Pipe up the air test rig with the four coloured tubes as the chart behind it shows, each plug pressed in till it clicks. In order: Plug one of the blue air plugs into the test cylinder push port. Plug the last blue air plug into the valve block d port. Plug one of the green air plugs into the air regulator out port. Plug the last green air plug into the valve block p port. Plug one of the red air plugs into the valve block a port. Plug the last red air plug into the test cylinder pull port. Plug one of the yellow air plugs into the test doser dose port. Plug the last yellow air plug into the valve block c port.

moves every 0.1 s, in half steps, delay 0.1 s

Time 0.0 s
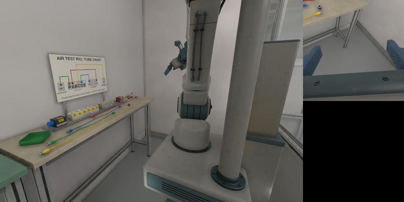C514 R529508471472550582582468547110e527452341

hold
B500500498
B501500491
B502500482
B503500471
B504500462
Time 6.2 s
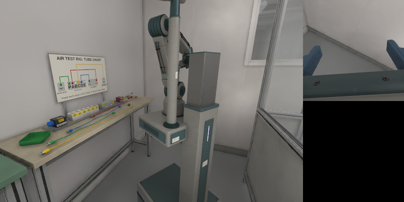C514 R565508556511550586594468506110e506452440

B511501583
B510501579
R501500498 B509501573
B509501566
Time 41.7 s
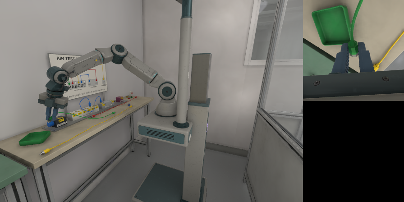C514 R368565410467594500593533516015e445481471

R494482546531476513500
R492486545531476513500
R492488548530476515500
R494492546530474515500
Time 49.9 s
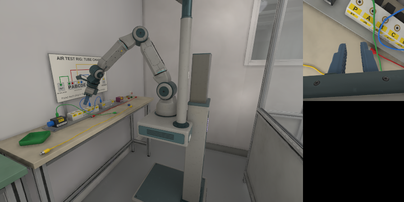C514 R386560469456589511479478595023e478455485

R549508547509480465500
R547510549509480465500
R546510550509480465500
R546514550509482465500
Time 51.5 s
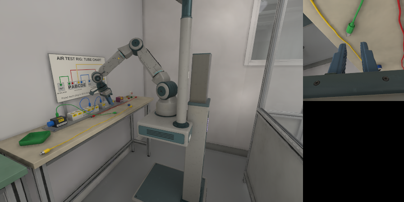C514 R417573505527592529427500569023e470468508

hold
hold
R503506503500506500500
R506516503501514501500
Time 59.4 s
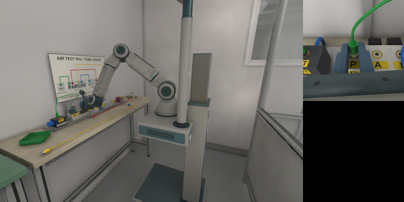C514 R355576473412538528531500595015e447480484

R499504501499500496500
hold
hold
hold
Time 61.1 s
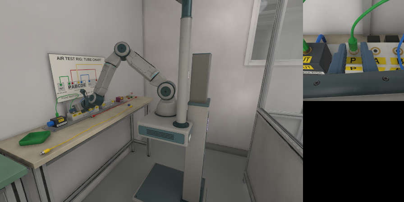C514 R359574471413540528531500595023e449477484

R549480491474520489500
R538482495469522487500
R533484500468524489500
R531486504468524489500
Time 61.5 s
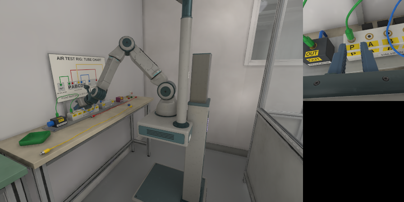C514 R368570470420551531543514589023e456469483

R531486504467524487500
R529488506467522487500
R529488508467522487500
R529488511469524487500
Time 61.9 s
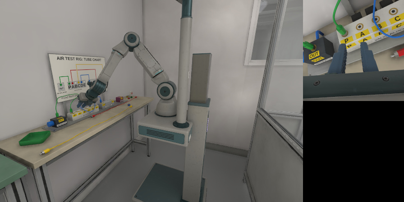C514 R374567471430565530559529576023e464463484

R528488513469524487500
R526488514467522487500
R526490517467522487500
R526492520467524487500
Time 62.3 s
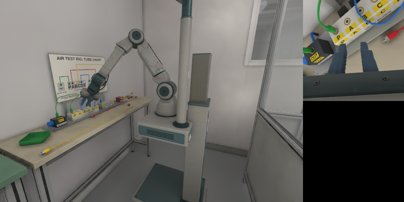C514 R380564473441577524573538557023e471459486

R526498520467524487500
R525502521467524487500
R526506522469524487500
R523510522469522487500
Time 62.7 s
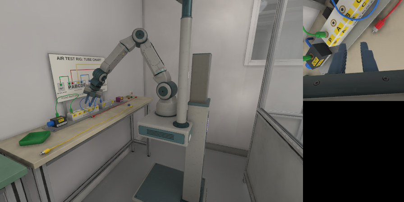C514 R384564477450585516583542537023e477456491

R522512524467522487500
R520514525467524487500
R517516525467524487500
R517518522467522487500
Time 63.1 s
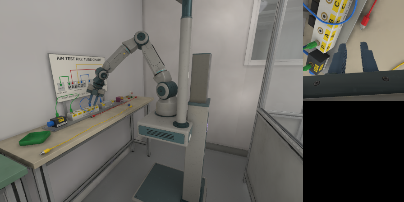C514 R389566482461592502591539511023e479458501

R515520525467522487500
R515522525469524487500
R512522522469524487500e507540572
R513522520468522489500e510552585
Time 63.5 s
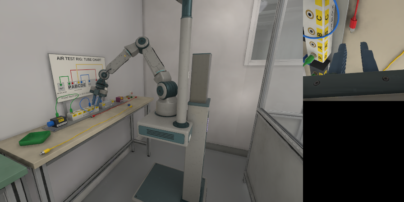C514 R392570486467594488594532491023e480464514

R513522523468522489500e515558587
R512522522468522489500e514558577
R508520517472518490500e513554564
R508520517479514492500e513548553
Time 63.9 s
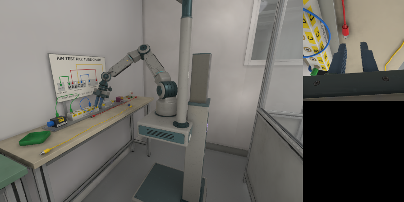C514 R394574491472592473593519470023e483475530

R507514513487508495500e510534534
R503506506496504498500e505516517
hold
hold
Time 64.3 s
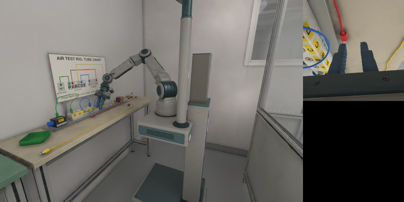C514 R395577493473590465592512462023e485482538

hold
R482508489
R464516479
R448530469
R446538471
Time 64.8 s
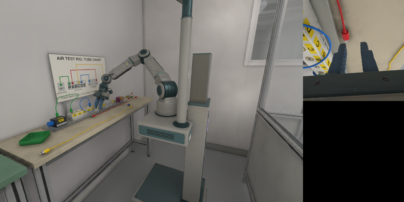C514 R393577492473590465592513462023e481483537

R463544480500498500500
R482546492
R496538501500500500500
R499528501
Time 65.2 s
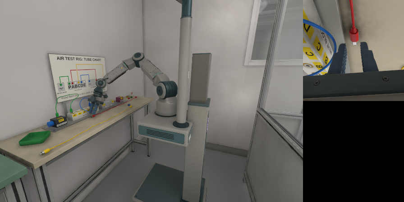C514 R384587487474590465592512463023e471489535

R501514499
R507504499
R509500498
R509500498
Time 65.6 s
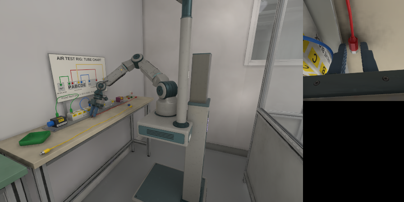C514 R384590487474590465592512462023e469491535

R504506499
R503508500
R500508500
hold
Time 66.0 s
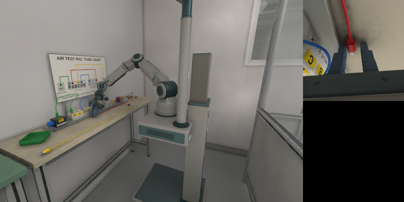C514 R385591487474590465592512462023e470491535

R500502500500500500477
hold
hold
hold
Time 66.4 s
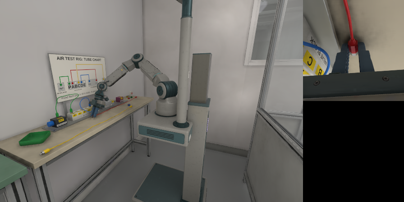C514 R386591487474590465592512462015e470491535

R500500500
R503484497503498500500
R506466495504496502500
R507456493513490505500
R506460495521484508500
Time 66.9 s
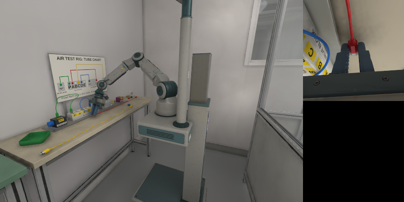C514 R386587486474590467592514464015e471488535

R505464493528480510500
R505466493531478510500
R503468494532478511500
R502470496531478513500
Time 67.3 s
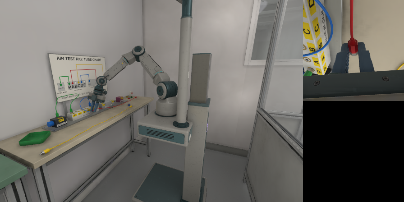C514 R387580485471594480595526482015e472478526

R502470496531478513500
R500470494531478510500
R497470494531478510500
R496470493532478511500
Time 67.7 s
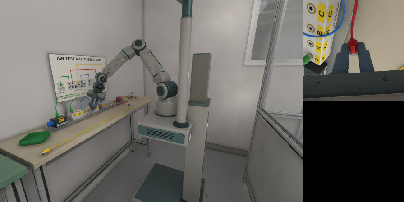C514 R387574484465594495594535503015e474468514

R495470494531478513500
R492470491531476513500
R489474494529478511500
R486474494532478511500
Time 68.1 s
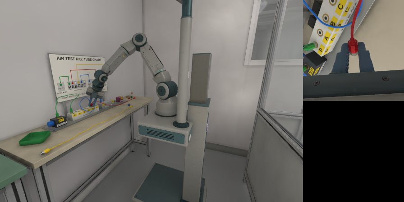C514 R386569483458590507589540523015e476461503

R482478492532478511500
R479480492532478511500
R476484495529478511500
R473486495529478511500
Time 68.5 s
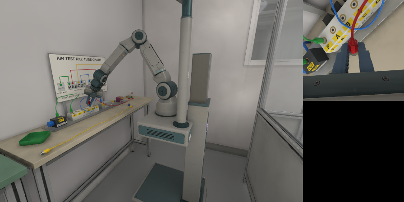C514 R383565481448584519580539545015e476458494

R473490495531478513500
R472490493531478513500
R472492493531478513500
R471492494531478510500
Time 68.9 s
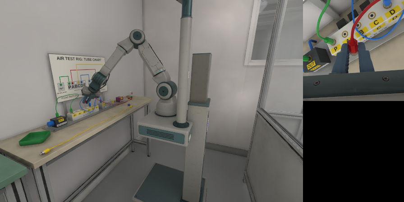C514 R377562480437573527567533567015e473458490

R472492496532478511500
R470492497531478513500
R473494497531478513500
R470494500529478511500
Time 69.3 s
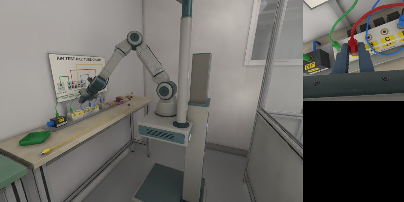C514 R372561479428562531555523580015e468461489

R472496502529476511500
R469500504529478511500
R466512507529480511500
R461524508525482510500
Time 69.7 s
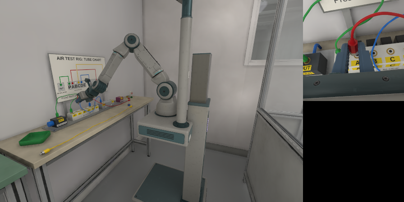C514 R365561480418548530538507592015e464464489

R470536509514488506500
R480538508
R491524505
hold
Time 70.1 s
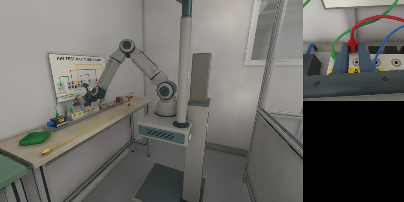C514 R360567481414542529532500595015e456472492

hold
R501500499
hold
R500502500
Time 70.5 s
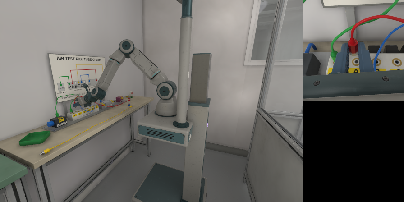C514 R359568481414542529532500595015e455473493

R501506501
R504510502
R504512502
R503512500
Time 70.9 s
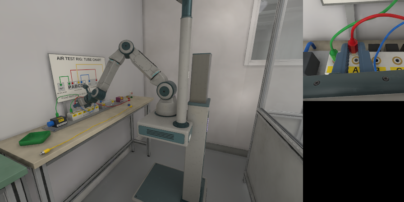C514 R360569481414542529532500595015e455473493

R503512500
R503512500
R504512502
R500512503
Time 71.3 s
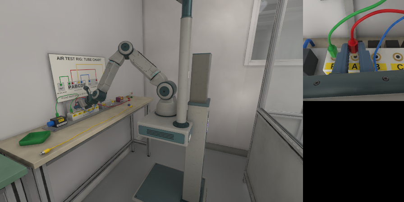C514 R360571481414542529532500595015e453475493

R496510501
R493510501
R496510501
R499512501
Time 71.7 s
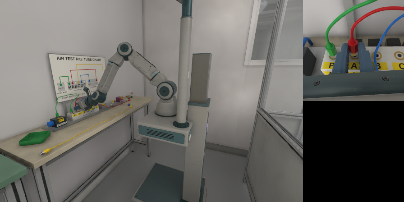C514 R359574482414542529532500595015e452477494

R497514500
R497516500
R497520500
R497522500
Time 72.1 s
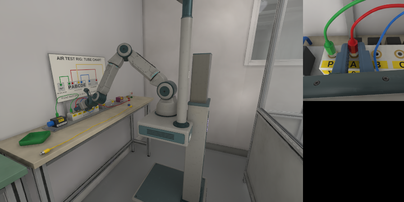C514 R360575482414541529532500595015e451478494

R497526500
R497528500
R497502500500500500500
R497502500500500497500
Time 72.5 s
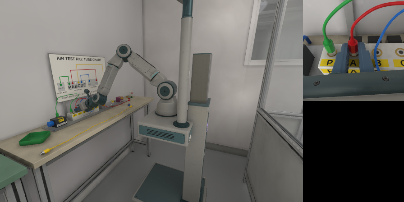C514 R360576482413540529532500595015e450480495

hold
R497502500499500499500
hold
hold
R499498499
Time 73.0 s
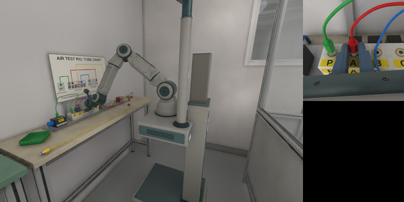C514 R359576482414542529532500595015e450479494

R499496499
hold
R499496499500498500500
hold
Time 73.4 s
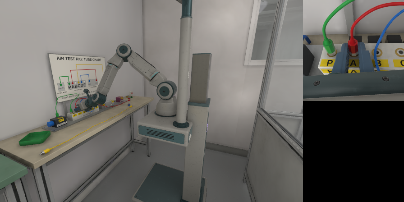C514 R359576482414542529532500595015e450479494

hold
R500500500500500500500
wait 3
R500500500500500500510
R500500500500500500508
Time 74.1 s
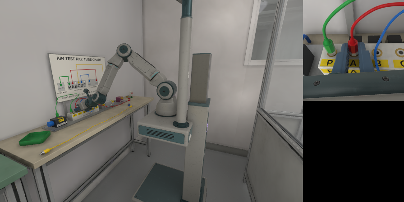C514 R359576482414543529532500595015e451478495

hold
hold
R503500500
R517490495
R537478487
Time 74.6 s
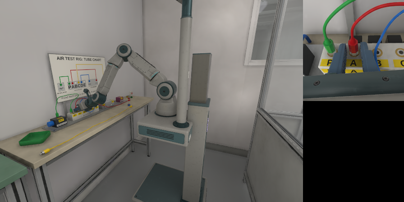C514 R360576482414543529532500595023e451478494

R564466487503496494500
R584460497506490483500
R588462525510484475500
R584468550511480471500
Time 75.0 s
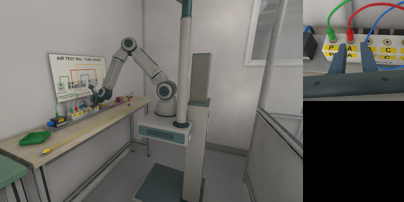C514 R371570480415546527529497596023e459469493

R575476573513478467500
R569478581513478467500
R567478585513478467500
R566480586513478467500
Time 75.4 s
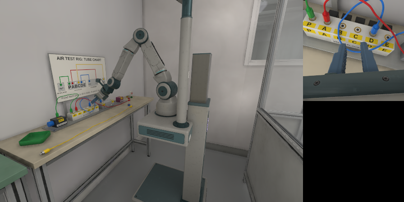C514 R386565492423561520512484598023e479456493

R564482588513478467500
R563484589513478467500
R561488590513478467500
R558492593513478467500
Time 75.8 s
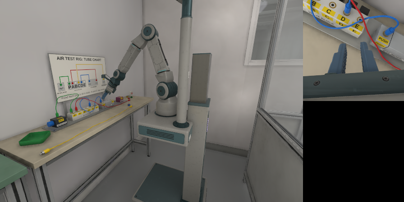C514 R400560512438577515489473596023e493450492

R554498594513478467500
R551502597513478467500
R547508598513478467500
R542512599513480467500e484516536
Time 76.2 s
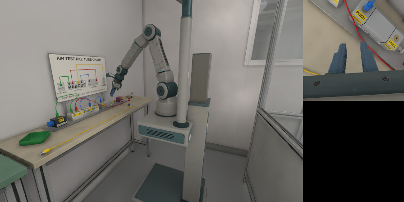C514 R410560529452587513470470591023e497449494

R540516599513480467500
R540518599513480467500
R537520599513478467500
R532524600514478468500
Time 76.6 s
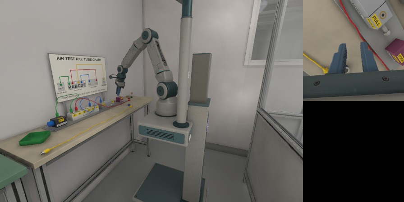C514 R418563549471594516451471582023e493453502

R531526602514478468500
R530528600514478468500
R527530600513478467500
R524532600513478467500e460548551
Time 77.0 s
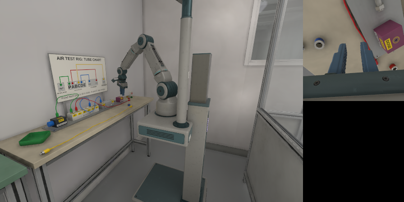C514 R425569572492597523430478568023e485460511

R523534599514478468500e460552551
R523536599514478468500
R520534596514480468500
R517532590513480469500
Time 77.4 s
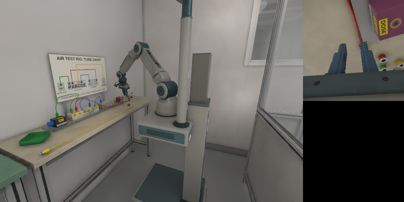C514 R429576592510594531417490555023e477470521

R514528574509484478500
R512522557508488485500
R506512533
R502504511503498497500
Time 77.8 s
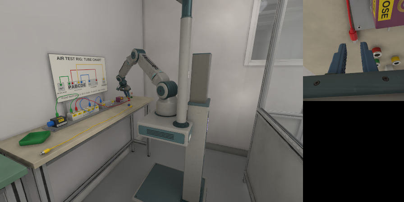C514 R432581607520590538411500546023e470481528

hold
hold
hold
R505516509500494500500
R509532516500486500500
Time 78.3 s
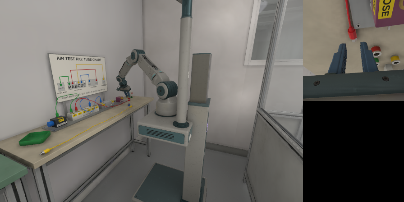C514 R432581607520590539411500546023e470482528

R511544517500488500500
R507542513500492500500
R503536506
R501528501
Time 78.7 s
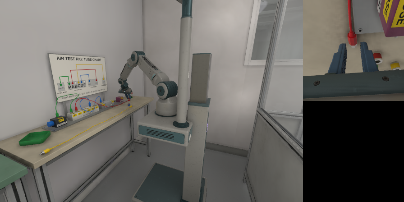C514 R433588610517590541408500540023e470485531

R500514500
hold
R500500500
R500500500500500500477
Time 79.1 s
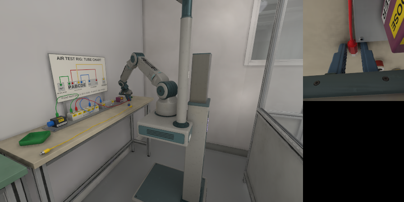C514 R434593610517590541408500539023e469487532

hold
hold
hold
R500496497
R505482493500502503500
